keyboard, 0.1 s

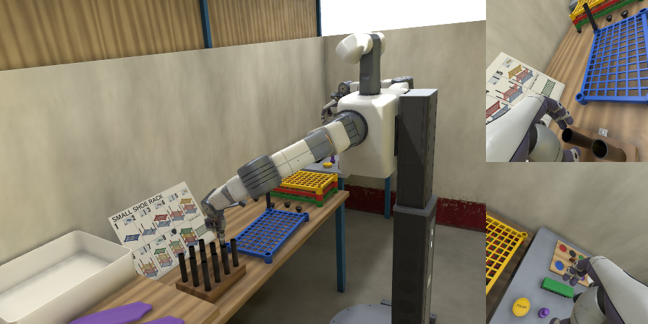R 453 477 2125, 0 100 0, -67 0 74, 60, tips 15 9 124, 24 84 125, 6 84 125, -10 40 66, -21 39 60. L -150 697 1286, 0 100 0, 17 0 -99, 35, tips 15 -22 125, 23 -72 125, 7 -71 125, -10 -40 66, -22 -39 59. Base. Camera 848, -3 30 95, 100 10 0

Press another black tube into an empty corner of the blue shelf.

-
